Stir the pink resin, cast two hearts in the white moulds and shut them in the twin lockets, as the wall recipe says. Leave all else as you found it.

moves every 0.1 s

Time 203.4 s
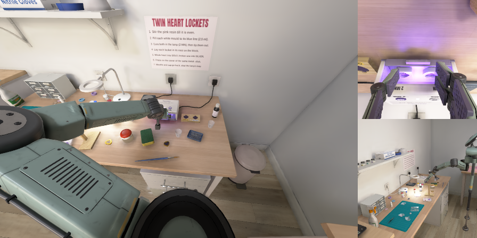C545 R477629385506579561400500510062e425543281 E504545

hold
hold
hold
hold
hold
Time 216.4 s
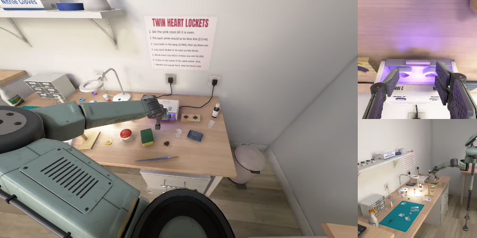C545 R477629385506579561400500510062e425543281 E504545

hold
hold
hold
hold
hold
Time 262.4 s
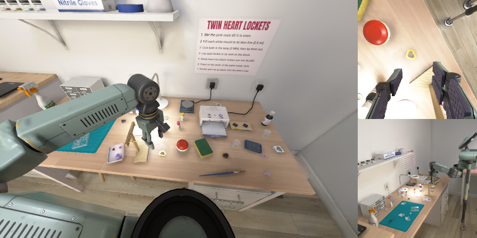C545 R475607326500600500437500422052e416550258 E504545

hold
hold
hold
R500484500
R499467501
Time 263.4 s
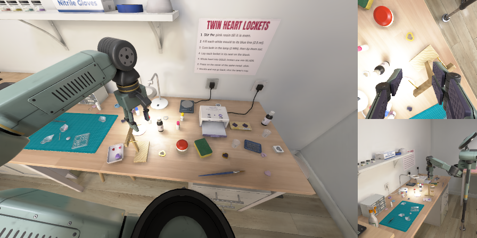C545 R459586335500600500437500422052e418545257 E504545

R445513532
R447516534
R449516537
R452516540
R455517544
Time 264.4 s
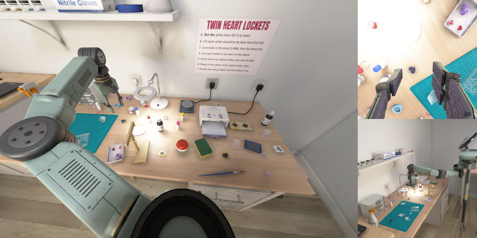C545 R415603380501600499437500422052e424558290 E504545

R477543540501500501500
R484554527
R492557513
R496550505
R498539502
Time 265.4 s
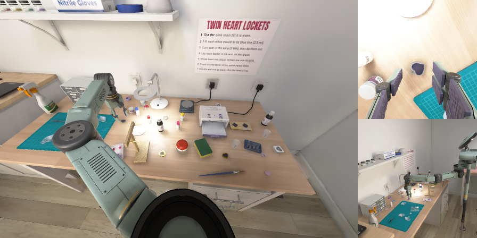C545 R409632390500600500437500422052e429573301 E504545

hold
hold
hold
R500508500500503500487
R500516499500505500500
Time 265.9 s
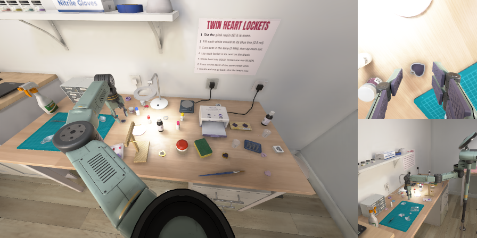C545 R409633390500600500436500423051e429574301 E504545

R500519499500505500500
R500515500
R501509500
hold
hold
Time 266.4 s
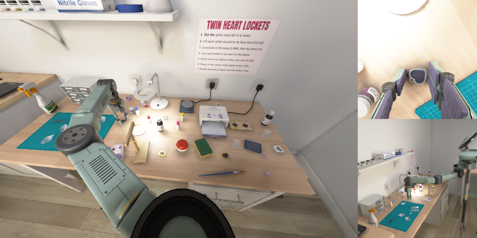C545 R409640389500600500433500426039e428577301 E504545

hold
hold
R500500500500500500487
hold
hold
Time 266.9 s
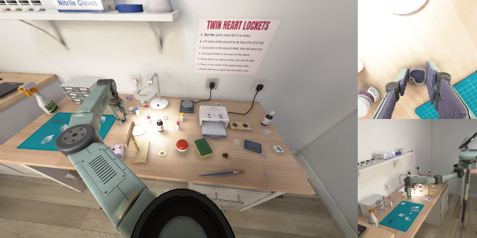C545 R409640389500600500433500426029e428577301 E504545

hold
R500500500500500500495
hold
hold
hold
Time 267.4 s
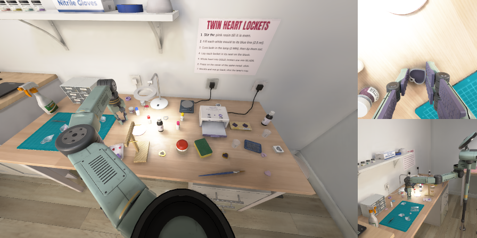C545 R409640389500600500433500426029e428577301 E504545

R489496491500498500500
R477491480500495500500
R466484471500492500500
R463477468500492499500
R470463474500494499500
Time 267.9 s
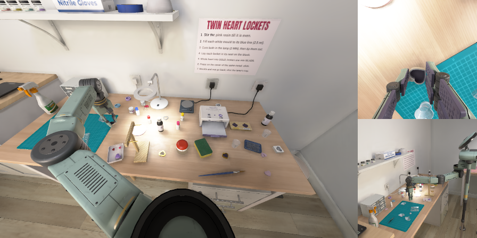C545 R395632377501600500441500420029e423574292 E504545

R482449483500496500500
R495443488
R503444486499501500500
R511458472499502500500
R518472456
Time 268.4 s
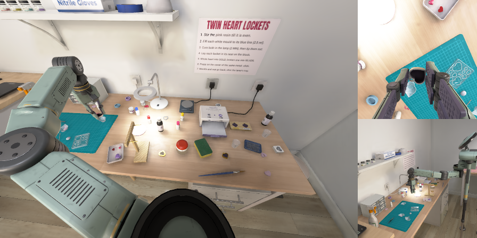C545 R395606366499600500441500419029e420560283 E504545

R521487445500501499500
R523497443500502499500
R524503442
R524503442499501498500
R524502443499501498500
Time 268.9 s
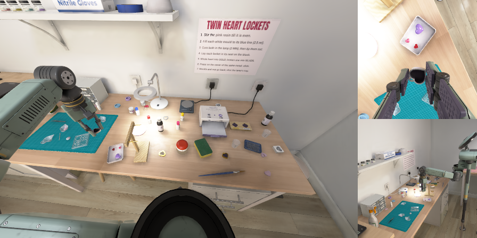C545 R407604336499600501439500420029e413558250 E504545

R525502443
R529503444499502499500
R534503448
R541503454499502499500
R546504461e508510467
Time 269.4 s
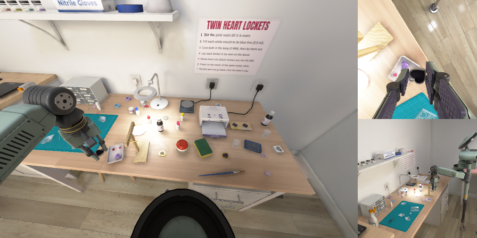C545 R424605309499600500437500422029e416559222 E504545

R553505471499502499500e502520482
R558504483e499510494
R560504496500502498500e499491509
R563504506500502498500e496482524
R560505516500502499500e493480541
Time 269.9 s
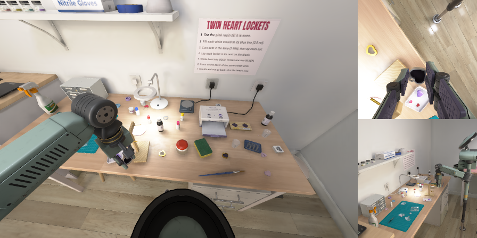C545 R455607304499600500435499424029e417559222 E504545

R559505522
R558504527500501499500e493486565
R557504529500501498500e497491572
R557504530500502498500
R556504530
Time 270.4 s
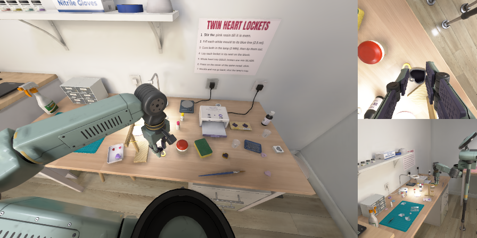C545 R484610318499600499433499426029e416550255 E504545

R558504531501501499500e518491575
R556503530501501499500e521504574
R557503530501502499500e528504572
R555504529
R557504530501501499500e538501561
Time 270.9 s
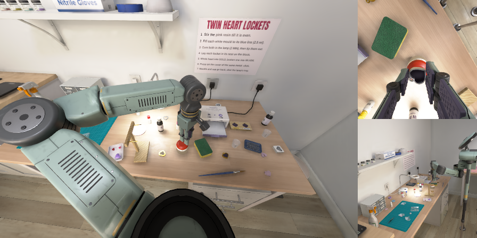C545 R513611333499600499431499427029e429547293 E504545

R557503530501501499500e541513560
R555504529501501499500e543513553
R556504530501501499500
R556504530501502499500
R556504530
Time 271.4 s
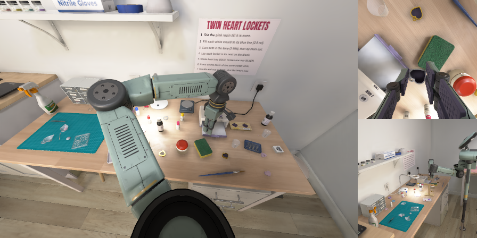C545 R542613348500600499430499429029e454551319 E504545

R556504530
R556504530501501500500
R557504530
R556504529501502499500
R555504530
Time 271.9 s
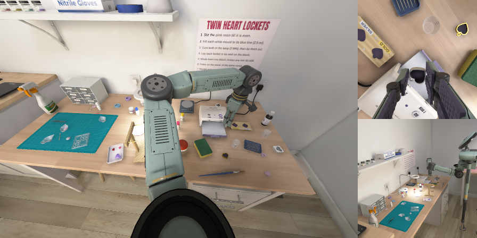C545 R569615362499600499429499430029e484554333 E504545

R556504530
R555504530501501499500
R555506530501502499500
R550516527
R541526522502501500500
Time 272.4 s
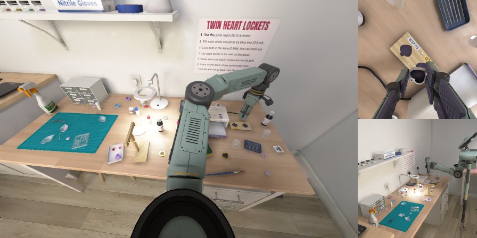C545 R599620377500600499427499432029e517561335 E504545

R525533514
R510531507
R501520503
hold
hold
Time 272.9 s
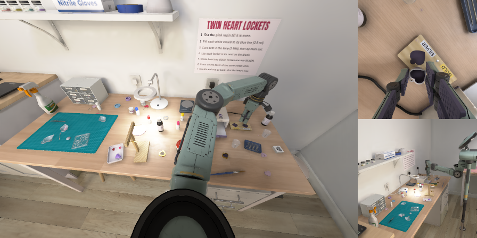C545 R604630380500600500427500432029e526568334 E504545

hold
hold
hold
hold
R506505493506500499500
